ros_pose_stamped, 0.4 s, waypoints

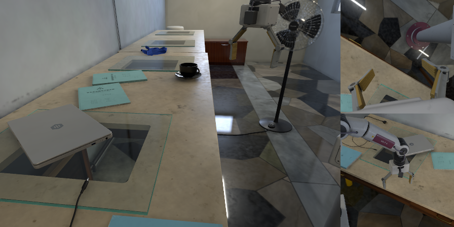R 47 -418 201, 0 0 -100, 0 100 0, 144. Camera 716 6 379, -54 -72 -44, -79 61 -2
pose: {position: {x: 0.0469, y: -0.4181, z: 0.2011}, orientation: {x: 0.000, y: 1.000, z: 0.000, w: 0.000}}
gripper: {position: 0.1440}

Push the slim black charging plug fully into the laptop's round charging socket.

pose: {position: {x: 0.1377, y: -0.4166, z: 0.1827}, orientation: {x: 0.178, y: 0.984, z: -0.015, w: 0.015}}
gripper: {position: 0.1240}
